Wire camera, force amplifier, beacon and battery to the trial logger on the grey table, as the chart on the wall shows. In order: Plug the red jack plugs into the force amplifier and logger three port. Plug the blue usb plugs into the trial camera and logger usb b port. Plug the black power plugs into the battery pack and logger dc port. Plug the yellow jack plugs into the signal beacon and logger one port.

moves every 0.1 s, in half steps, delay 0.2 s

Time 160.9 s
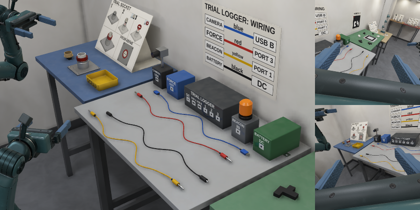C529 R409667533525508597597499475110e367732488 L389638642585513449448503414110e335700699

hold
B503499502
B511495509
B522491518
B534486527
B543483534
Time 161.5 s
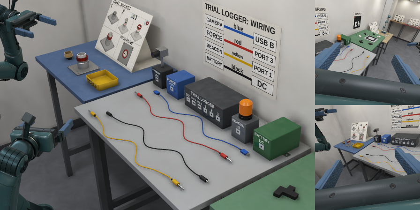C529 R412667534523508597597498477110e370732488 L390638642586512451450503414110e335700698

B551480540
B557478545
B562476548
B563476550
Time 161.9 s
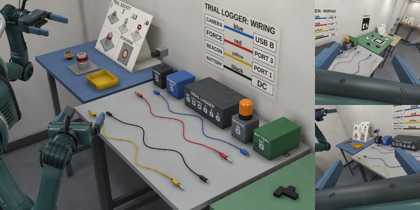C529 R436667541513508599599498487110e395732491 L402638646591513460459503409110e341700697

B563477550
B560478548
B555479543
B548481538
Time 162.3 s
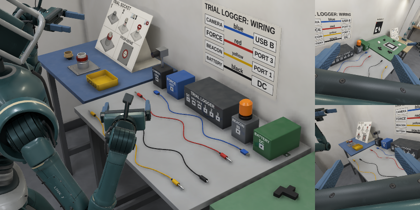C529 R467667555498508600600499502110e434732499 L419638654596513474473503404110e351700695

B539484532
B529488524
B518492515
B508497506
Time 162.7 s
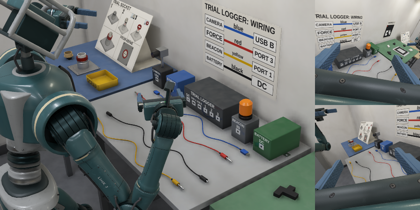C529 R489668568488508599599499513110e464732509 L431638661598513484483503401110e358700694

hold
hold
hold
hold
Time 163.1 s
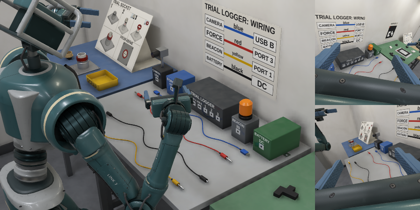C529 R492667570486508599599498514110e470732512 L432638662598513485485503401110e360700695

hold
hold
R512504508498506500500 L506506507500496502500
R526512515496512501500 L516516517501492504500
R547522529494520499500 L527528533499484506500
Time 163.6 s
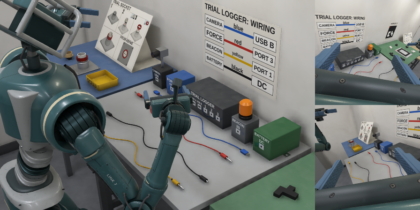C529 R492667570486508599599499514110e470732512 L432638662598513486485503401110e360700695

R563530540490528500500 L537540543500478508500
R574534544488534500500 L541546551500474510500
R578536541488538500500e500502512 L541548553498472511500
R579536537488538502500e499504516 L538546556498472511500
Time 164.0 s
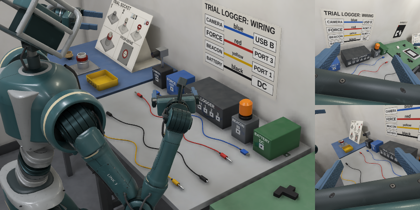C529 R501671576499512599600499501110e470733513 L437644668598517496495503400110e358701694

R578534533488538502460e501502516 L535548554498472511460
R575534530488538502460e503500516 L533548552498472511460
R573536526489538504460 L531548551498472511460
R569536521491538504460 L526548550496472511460
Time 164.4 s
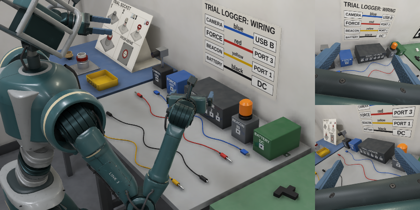C529 R517679584525521595597499475107e470733515 L445654680596525515515503401106e356702693

R568534515491538504460 L524548548496472511460e513504502
R564534512489538506460 L522548547496472509460e518508500
R561534510489538508460 L521548545496474509460e520508500
R556534505491538508468 L517548543494474509500
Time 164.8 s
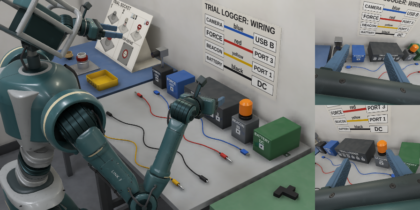C529 R532686589548528583586499450071e471733519 L451664690589532533534503406070e356702693

R553534501491538508500 L515546542494472509500
R549534500491538508500 L514546538494472509500
R543530499493536507500e516486501 L513546534494474509500
R535526499495532507500e552452426 L510542531493476507500
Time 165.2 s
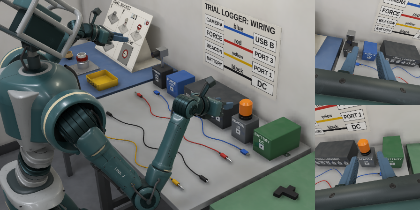C529 R544693590567537565570499428035e473733525 L455674699578539548551502414034e361703693

R528522496495528507500e583410377 L507536525493478507500
R525526493496528509500e591380384 L506536521495478507500
R525530493496530509500e580372421 L507540523493478507500e518500500
R524532489496534511500e564386463 L507544525491476506500e513490505
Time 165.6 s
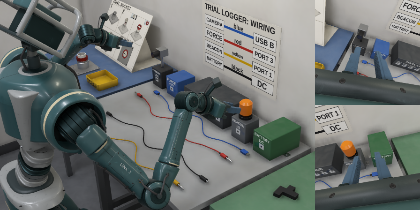C529 R551699590578543546551499414030e482723514 L457683706566546559566502425030e366705692

R522532487498536513500e549414498 L505544525491474506500e514486507
R516532489498538513500e535444521 L504544522491472506500e520488506
R511532492498536513500e526466538 L504544518491472506500e522488506
R505532495498536513500e519482545 L505546515491474506500e523488503
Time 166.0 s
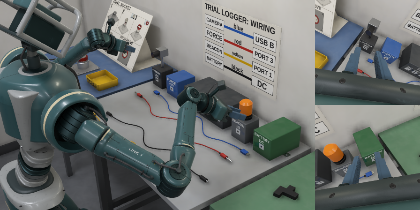C529 R557705589583550525529500404030e496701505 L459692711553553567578501437030e370704693

R500532498498536513500e514492550 L505546513491474506500e525492501
R496532499500536512500e514488550 L504544511491474504500e529494500
R494530499500536512500e516482548 L504544509491472504500e529494500
R490530500502536512500e514478548 L505544505489472504500e532496498
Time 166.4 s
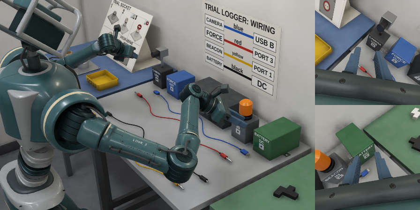C529 R558712587582558501502500400030e501696513 L460702714537559572588501453030e375702694

R487530505502536512500e512476549 L504544501489474504500e532496496
R483530508502536512500e510476551 L506544499488474502500e530496496
R480528510504536511500e508478551 L505542497488474502500e532494496
R476528513504536511500e504480552 L509542494490474502500e534494495
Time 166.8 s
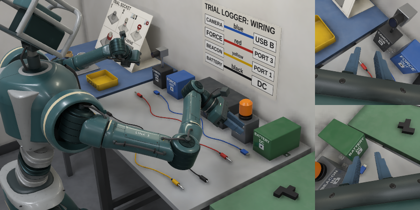C529 R556719587574564481476500403030e503692523 L461711716521565573596501472030e381701693

R475530515506536511500e503480555 L509542494490474500500e533494493
R473530520506536511500e499480555 L511544492488474500500e533494493
R470528524506536509500e497482556 L512542489488474500500e535494491
R469528527508536509500e493484557 L514542487489474498500e537494490
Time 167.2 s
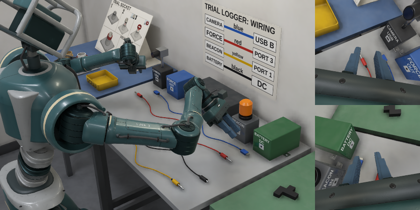C529 R552725590562571465451500413030e505687535 L462720715506571570600501491030e388700692

R469528529508536509500e491488555 L513542485489474498500e534494489
R469530527508534509500e488494551 L511542485489474498500e533494489
R469536520507532507500e488500541 L505544485489476498500e525496491
R476538511507528507500e490504529 L502540487491480498500e515498493
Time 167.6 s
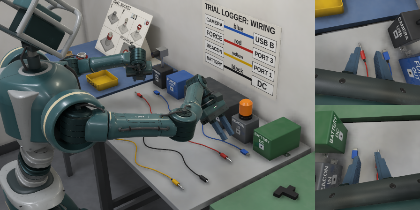C529 R546731595546576454430500429030e503684547 L465730713493576564599500510030e395699690

R482530504505520505500 L498532492494486499500e507498496
R490520500505512503500 L499522494496492499500e504498499
R494510501
hold
